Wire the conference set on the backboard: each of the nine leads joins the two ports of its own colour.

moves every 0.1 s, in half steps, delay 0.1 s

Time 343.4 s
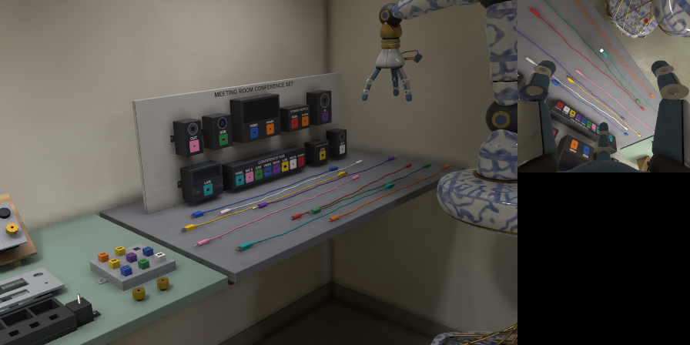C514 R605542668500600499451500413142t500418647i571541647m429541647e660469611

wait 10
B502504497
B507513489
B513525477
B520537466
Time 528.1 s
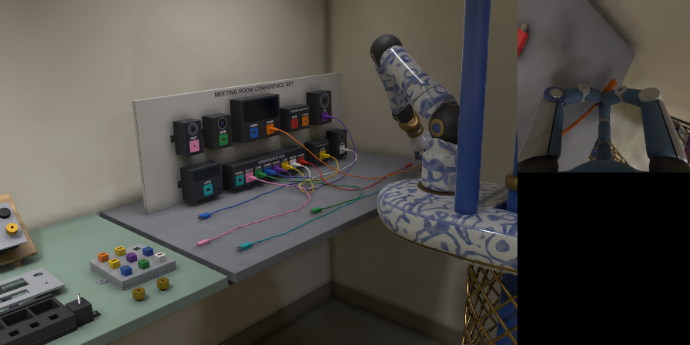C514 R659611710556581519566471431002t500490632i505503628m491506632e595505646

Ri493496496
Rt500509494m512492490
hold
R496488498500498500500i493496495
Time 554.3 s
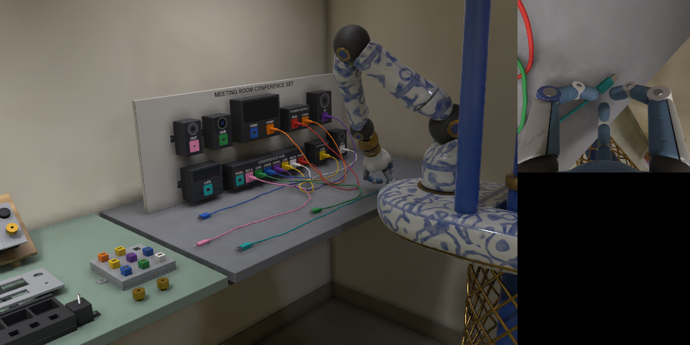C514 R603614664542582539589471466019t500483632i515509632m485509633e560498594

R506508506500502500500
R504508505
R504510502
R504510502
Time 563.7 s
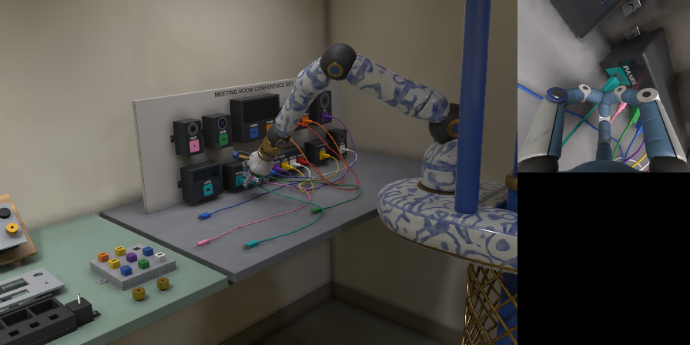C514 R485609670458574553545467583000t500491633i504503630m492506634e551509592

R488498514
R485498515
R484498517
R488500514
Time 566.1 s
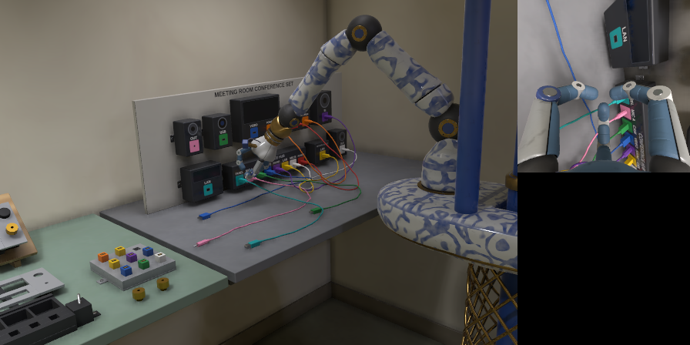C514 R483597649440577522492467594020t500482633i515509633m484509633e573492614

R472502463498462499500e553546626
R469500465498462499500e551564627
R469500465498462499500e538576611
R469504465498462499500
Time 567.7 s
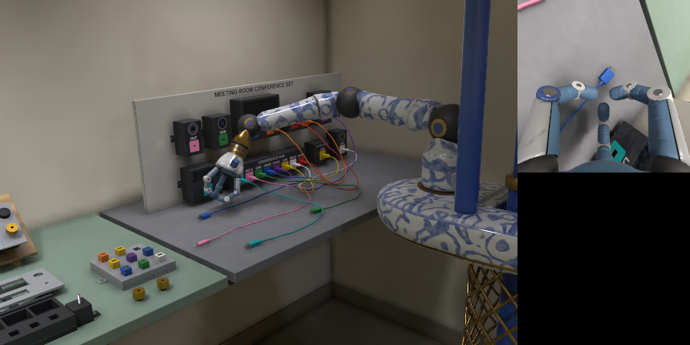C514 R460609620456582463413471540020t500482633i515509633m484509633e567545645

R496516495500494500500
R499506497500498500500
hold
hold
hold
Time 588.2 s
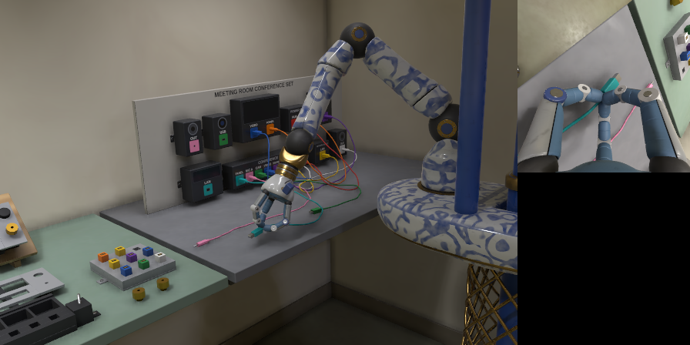C514 R496611562455582464414471542001t500490632i505503629m492506633e568495610

R508436527496522503500
R501430541496532503500
R492446553499536502500t500510493i491495493m513491489
R482466560499538502500t500511492i490494492m515490487
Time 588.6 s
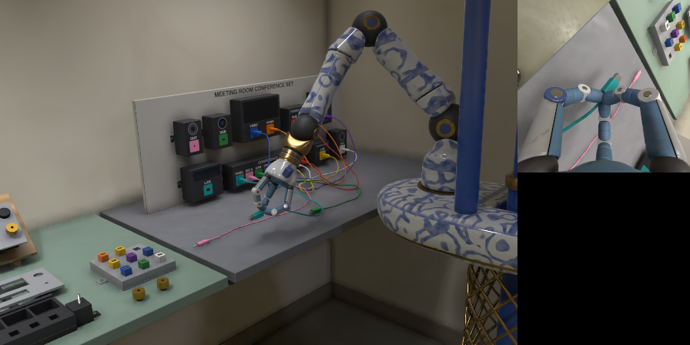C514 R497598569448581471423471557001t500490632i505503629m492506633e578485606

R474482566498538504500t500510493i491495494m513491489
R472488566500538504500t500511492i490494492m515490487
R472494569500540504500t500513491i488493490m517489485
R472496569500540504500t500513490i487493489m517488484
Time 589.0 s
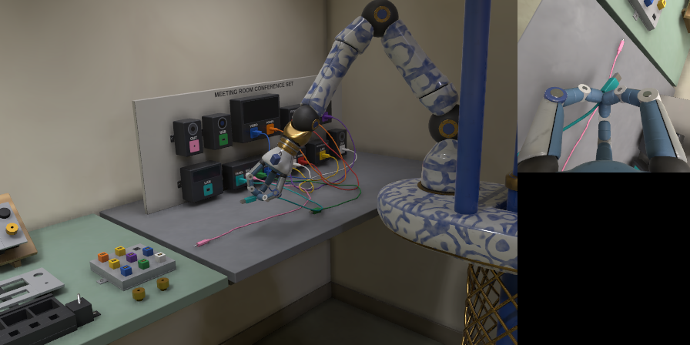C514 R492594583441579486442470575001t500490632i505503629m492506633e579482595

R470496573502540505500
R470498573502540505500t500513490m517488484
R472500569502540505500
R474500570502540505500
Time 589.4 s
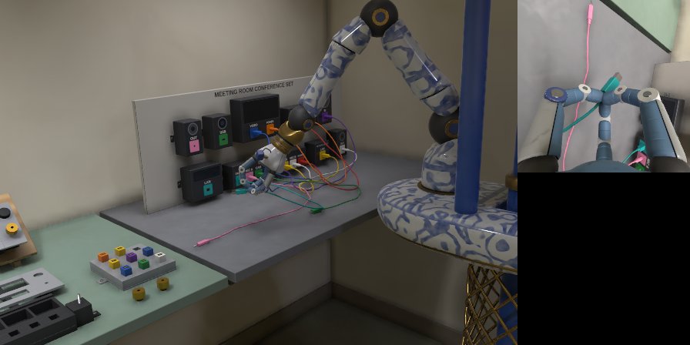C514 R486594598436577502466469589001t500491632i505503629m492506633e575483587

R474500570503540504500
R472502569503538504500
R472506569503538504500
R473510567504540505500
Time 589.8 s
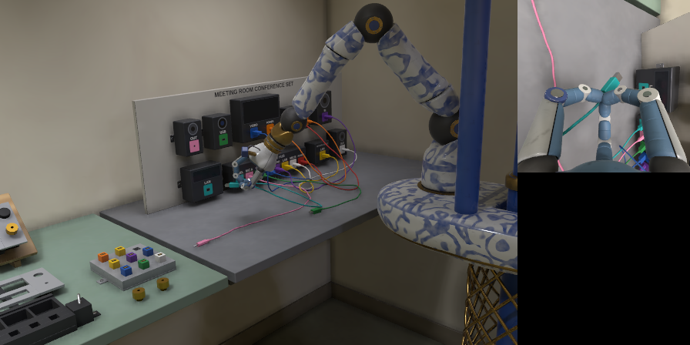C514 R480594613437575520493469595001t500491633i505503629m492506633e569488580

R472518566504540505500
R469524563504540505500
R464534564503540504500
R459544560503538504500
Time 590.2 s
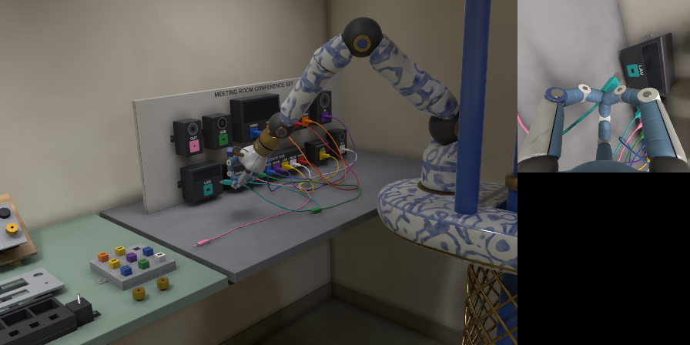C514 R474598627443573538521467592001t500491633i505503629m492506633e559499571

R458550554505534503500
R457548547505528503500
R465538536504522502500
R475530525502514501500e474552502
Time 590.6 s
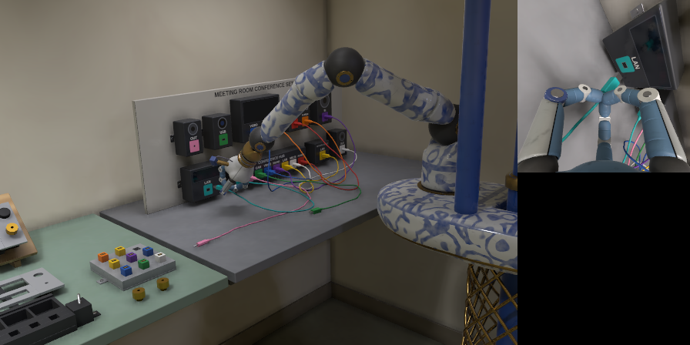C514 R466606639452571552542466584001t500491633i505503629m492506633e548516567

R488518514502508501500t500512491i489494491m516489486
Rt500510493i491495494m513491489
hold
hold
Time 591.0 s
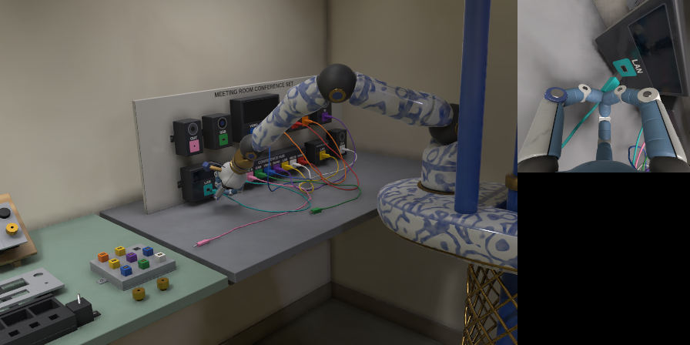C514 R463609641455570555546466582001t500491633i505503630m492506633e546520567

hold
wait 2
R497498501
R495496504498500499500
R492496507496502498500
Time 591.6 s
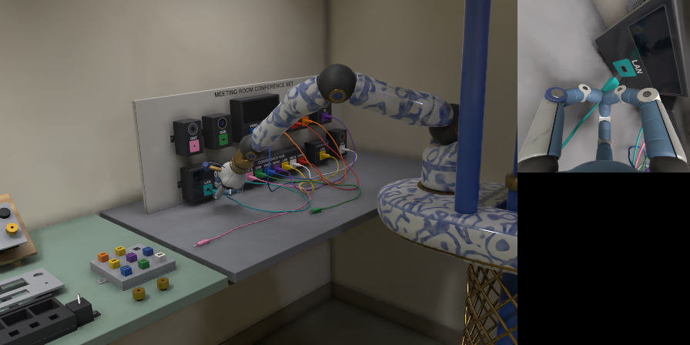C514 R463609642455571555546466582001t500491633i505503630m492506633e546520568

R491494509
R492496507496500498500
R492496507496500498500
R494496506
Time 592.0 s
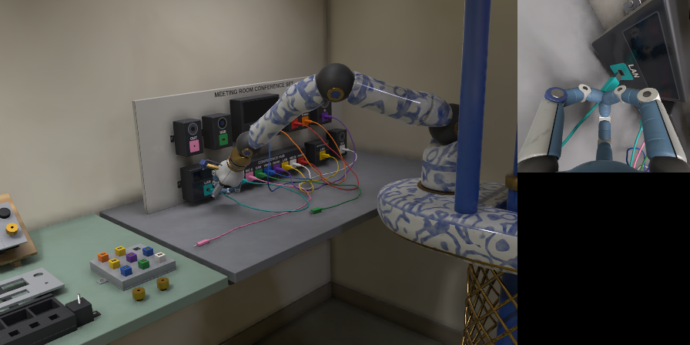C514 R461608643456573553546467582001t500491633i505503630m492506633e546520572

R497500505
R499504506
R499506506
R499504506
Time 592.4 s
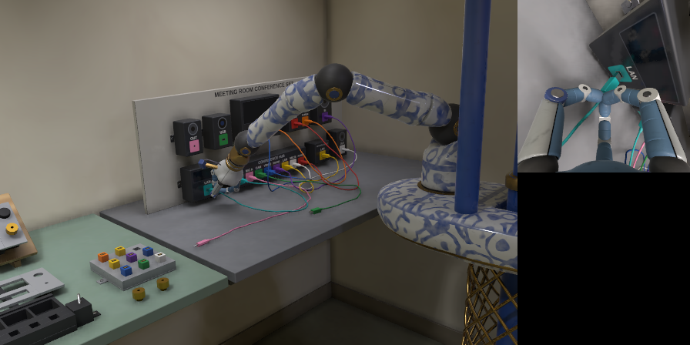C514 R461609644457573553546467582001t500491633i505503630m492506633e545520573

R500502504
R498502504
R495500504
R495498504
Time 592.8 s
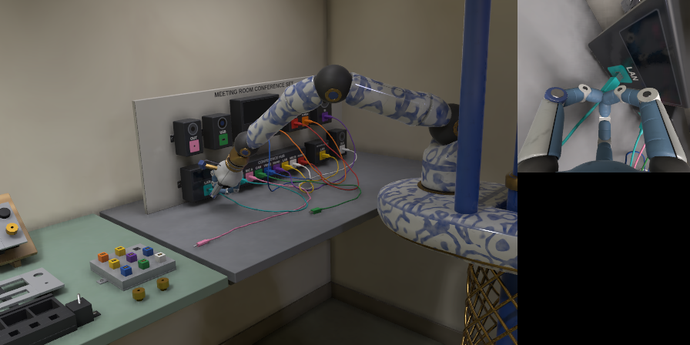C514 R460609645457573553546468582001t500491633i505503630m492506633e545521574

R494498506
Rt500511492i489494492m515490487
Rt500513491i488493490m516489485
Rt500514490i487492489m518488483
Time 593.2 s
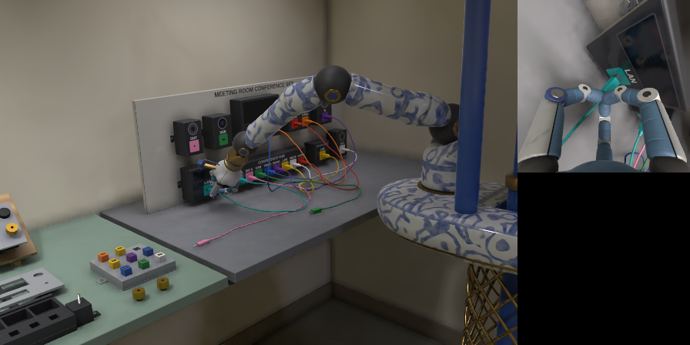C514 R459609646457573553546468582000t500491633i505503630m492506633e545521575

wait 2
R494498506i486492488
R493498510
R489500512
R487500516
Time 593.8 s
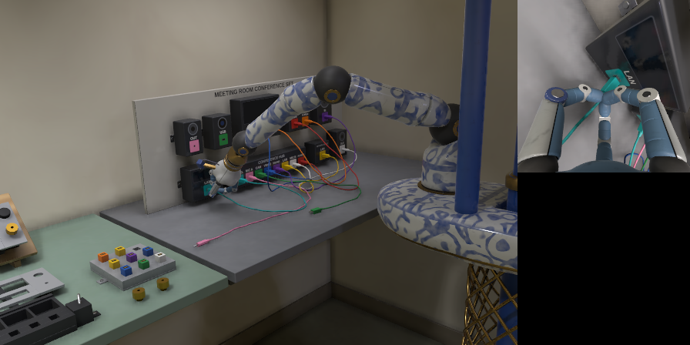C514 R459609646457573553546468583000t500491633i505503630m492506634e544522576

R489500517
R490500515
hold
hold
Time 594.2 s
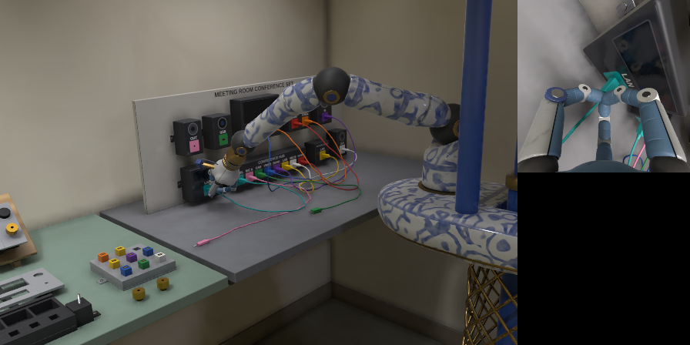C514 R458609647457573553546468583000t500490633i504503629m491506634e544523577

hold
R495500504t500512491i489494491m517489485
R502498496t500505495i498498497m508494492
R504498497t500496499i507504502m497501498
R503498499t500492500i511506503m493503499
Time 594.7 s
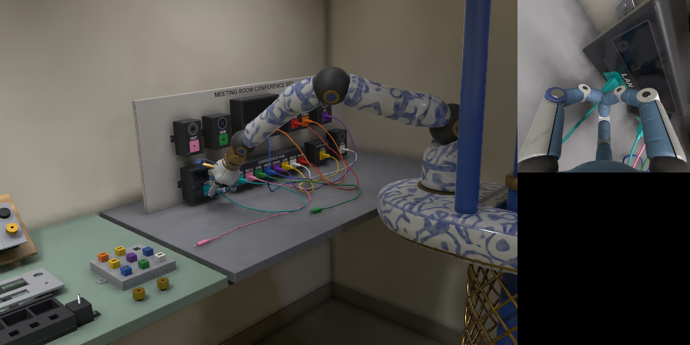C514 R458609647457573553546468582001t500490633i505502630m492506633e544522576

Rt500491500m492503499
R501496498t500494501m494503501
R506486492501498498500t500498500
R516474483501492498500t500501500
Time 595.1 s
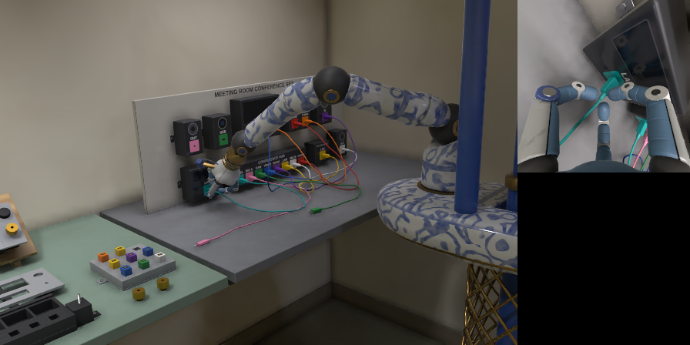C514 R458608647457573553546467582019t500482633i515508632m485509632e545521575

R524460472498484499500
R527454462498478499500
R525458450499470497500
R519468438500464496500
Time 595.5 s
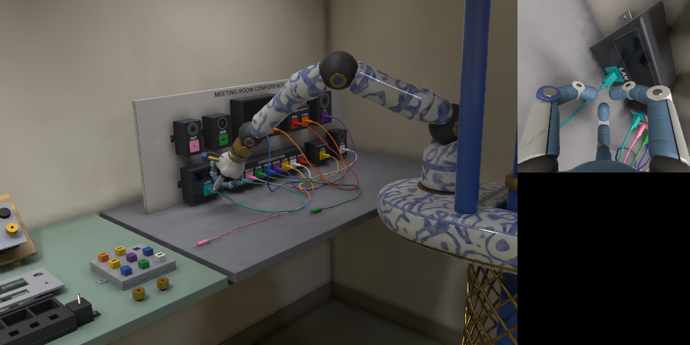C514 R463600640451573547535467588019t500483633i515508633m484509633e552507575

R515478438500462496500
R510486438497462496500
R506494438497460496500
R503498438497460496500
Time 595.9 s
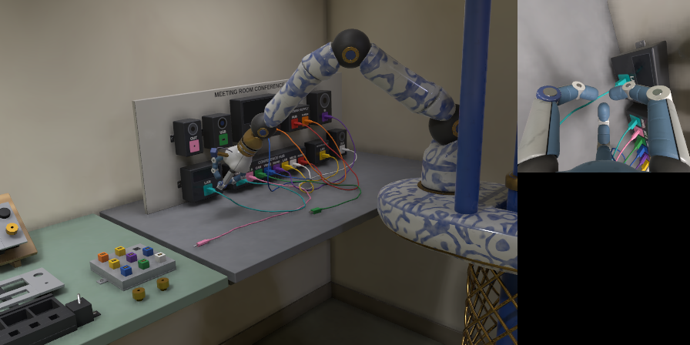C514 R465596626442575532510467594019t500483633i515508633m484509633e559497581

R502500437499460497500
R499502438499460497500
R497504437498460495500
R496506439498460495500
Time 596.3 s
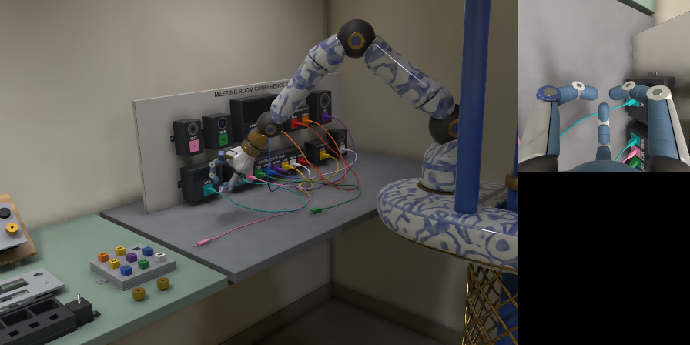C514 R465597612437576515482466592019t500483633i515508633m484509633e563494591

R496506439499460497500
R496506439499460497500
R495508441497460496500
R495510441497460496500
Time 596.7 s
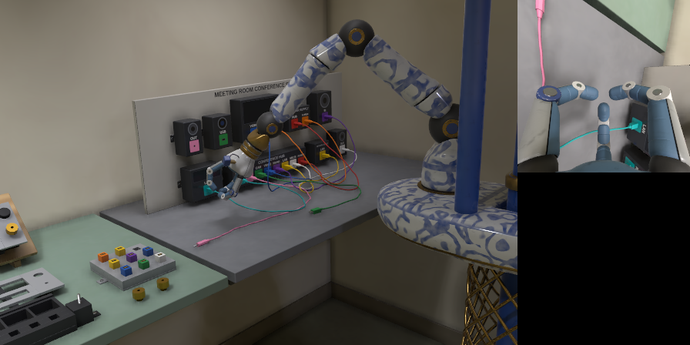C514 R465598599437578497455467583019t500483633i515508633m484509633e564496603

R494510443497460496500
R494510443499460497500
R494512443499462497500
R494516443499462497500e485562558
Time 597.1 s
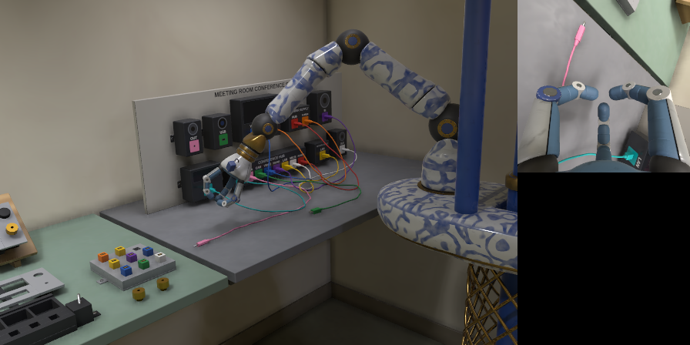C514 R464600586442579480433468567019t500483633i515508633m484509633e562503615

R492518443499460497500e482572556
R491522450497462496500e477576542
R490526454499466497500
R490532463499470497500
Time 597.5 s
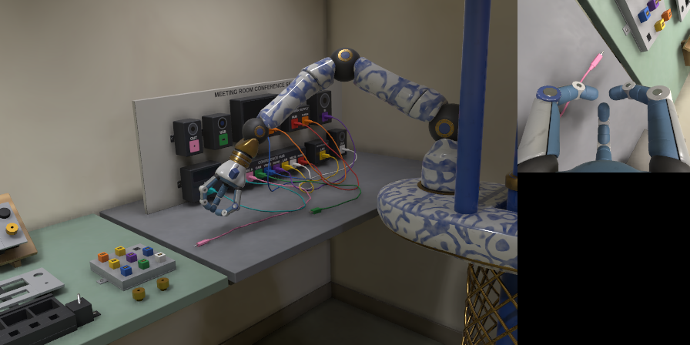C514 R462604574452580465417470546019t500483633i515508633m484509633e558518623

R491534475501476498500
R491534486500484500500
R497520494500492500500
hold
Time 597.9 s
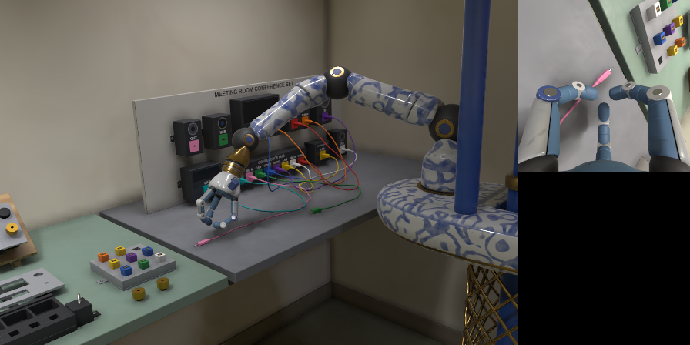C514 R460611569458581459410471533019t500483633i515508633m484509633e554527624

hold
R500500500
hold
R497502496
R497506494500498500500
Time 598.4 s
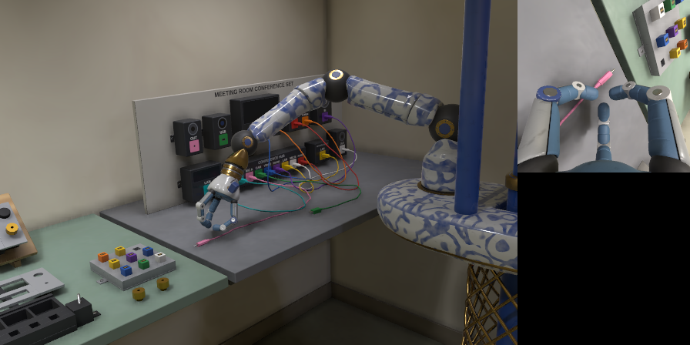C514 R460611569459581458410471532019t500483633i515508633m484509633e554527624

R496508491500496500500
R498508492
R496506491499498502500
R496506491499498502500
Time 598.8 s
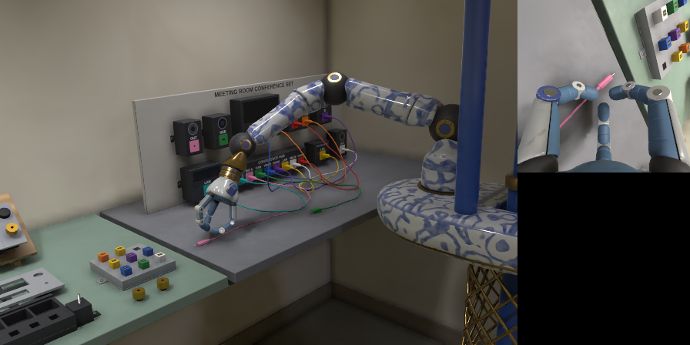C514 R459613567459581457409471531019t500483633i515508633m484509633e553530623

R495508493500498500500
R497508494500498500500
R497508494500498500500
R498508495
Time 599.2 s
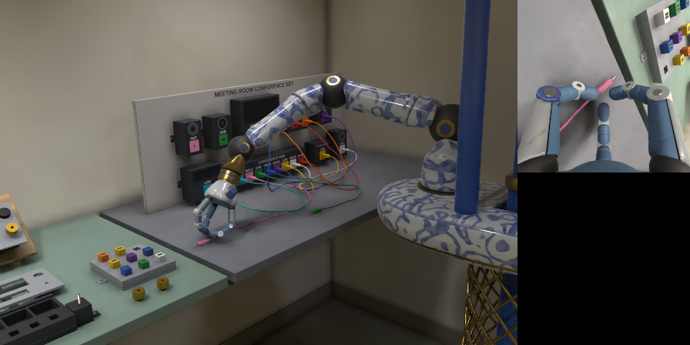C514 R458614566460581457409471529019t500483633i515508633m484509633e552532622

R497510496500498500500
R497510496
R497510496
R499512497
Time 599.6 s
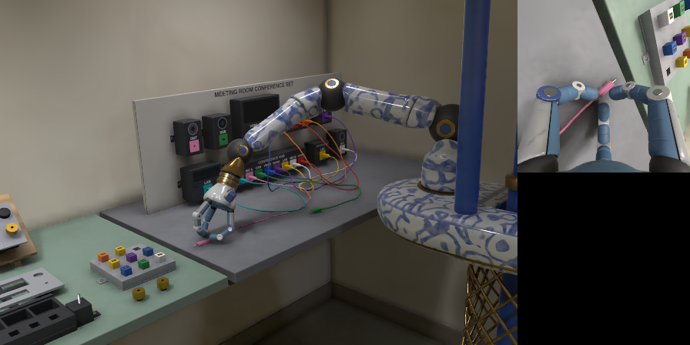C514 R458617565461581456409471528019t500483633i515508633m484509633e551534621

R498512499
R500512500
R500510500
R500500500m500499500
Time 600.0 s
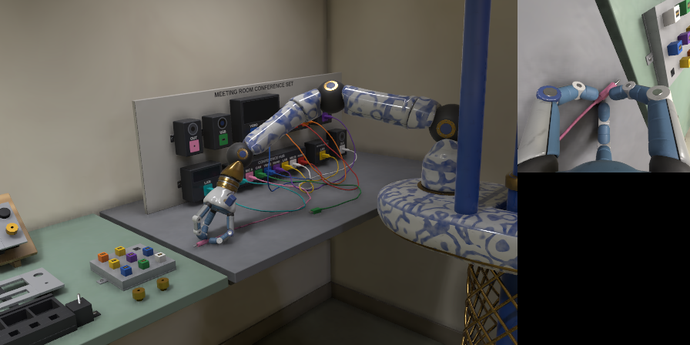C514 R458618565460581456409471528019t500483632i515508633m485510632e550535621

Rm500499500
Rt500499501
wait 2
Rt500499500
Rt500502500i498499500m502498500
Rt500505500i496498500m504497500
R500504500
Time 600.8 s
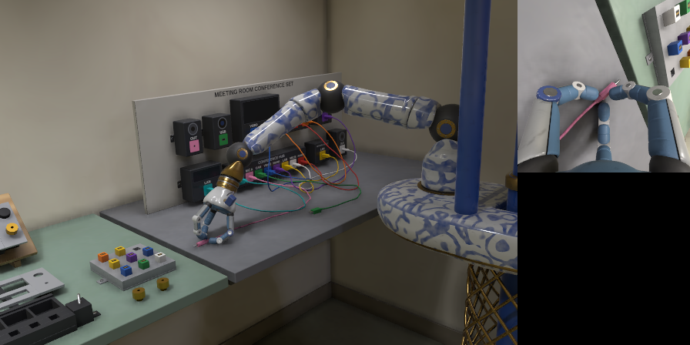C514 R458618565461581456409471528017t500484633i515508633m486508632e550535621

R500504500t500505500i495498500m504498500
R501506498t500505500i495498500m504498500
Ri496497500m504497500
Rt500501499i497498498m502498498
